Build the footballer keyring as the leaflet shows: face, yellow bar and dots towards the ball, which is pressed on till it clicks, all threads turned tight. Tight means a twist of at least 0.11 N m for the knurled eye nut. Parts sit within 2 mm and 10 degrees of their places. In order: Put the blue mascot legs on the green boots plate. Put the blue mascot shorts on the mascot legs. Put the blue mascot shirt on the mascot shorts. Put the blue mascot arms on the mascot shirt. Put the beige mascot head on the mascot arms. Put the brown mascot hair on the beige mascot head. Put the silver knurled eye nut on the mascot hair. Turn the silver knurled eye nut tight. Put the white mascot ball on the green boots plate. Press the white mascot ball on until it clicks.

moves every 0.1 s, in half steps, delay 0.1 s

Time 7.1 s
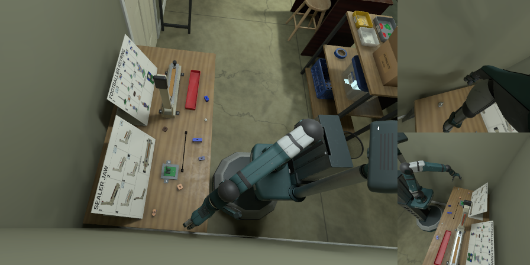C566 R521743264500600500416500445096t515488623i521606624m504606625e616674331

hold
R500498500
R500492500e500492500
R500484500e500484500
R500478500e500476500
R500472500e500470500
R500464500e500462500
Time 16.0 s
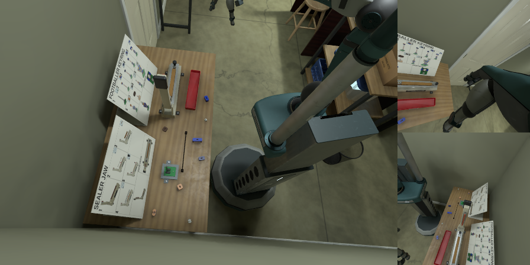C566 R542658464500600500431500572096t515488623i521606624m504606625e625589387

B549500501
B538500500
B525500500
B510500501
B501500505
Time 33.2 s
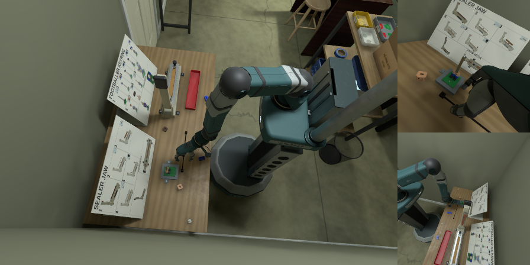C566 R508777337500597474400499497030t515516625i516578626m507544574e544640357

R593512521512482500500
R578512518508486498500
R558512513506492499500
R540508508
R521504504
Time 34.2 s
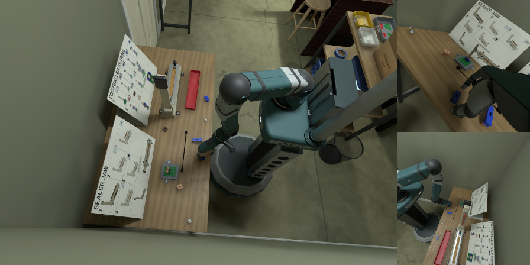C566 R533782343503599484402500482030t515516625i516578626m507544574e543644354

R477540495i500489500
R489534498t500507500i500492500
R497520501t500505500i500494500
Rt500501499i500498499
Rt500503499i500496499m500500499
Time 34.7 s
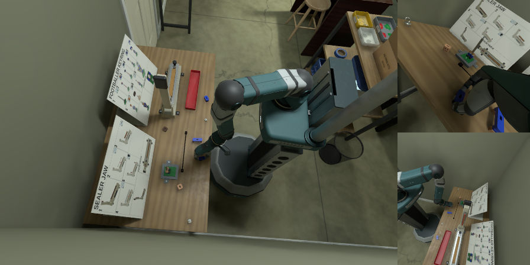C566 R530789342503599484402500482019t516522625i516569626m507544574e541651353

Rm500500498
R502500501500498500500
R501500498511484502500m500500498
R500500496522468507500
R501500494530452512500
R504502493537442516500
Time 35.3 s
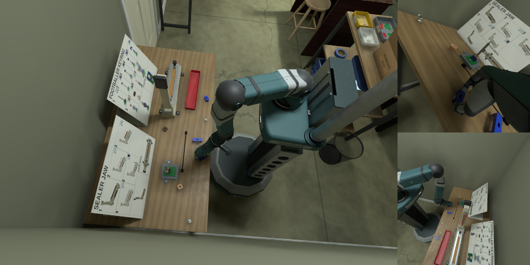C566 R530789342501600495406499466019t516523624i515568625m507544571e541650353

R507502493538436522500
R507502493537436528500
R508504495534438533500
R511506497532442539500
R510506499529446544500
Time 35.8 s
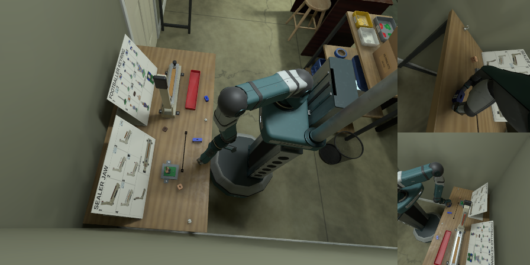C566 R530789342471593522439500421019t516523624i515568625m507544571e543652348

R510508499525452546500
R509508501518464542500
R506506501512476534500
R502504501506488520500
hold
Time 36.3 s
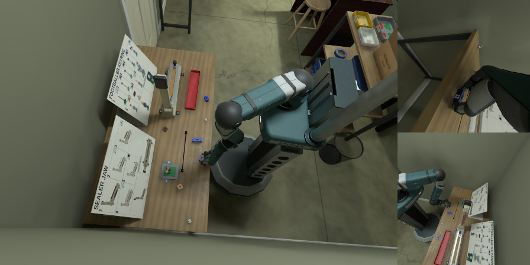C566 R531790342434572522469500405019t515523624i515568625m507544571e543666343

R500500500
hold
Rt500502500i500498500m500500499
Rt500501500i500499500m500500499
Rt500499500i500501500m500500501
Rt500497500i500503500m500500501
Rt500494500i500506500
Rt500493500i500508500m500500501
